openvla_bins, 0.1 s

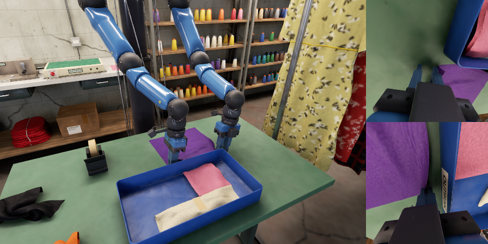R -41 163 788, -11 94 34, 43 35 -83, 6. L 170 115 877, -15 91 40, -90 5 -44, 26. Base. Camera 548, -1 -87 -49

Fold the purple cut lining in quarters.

128 128 128 128 128 128 12 132 127 130 129 129 126 71 128 128 128
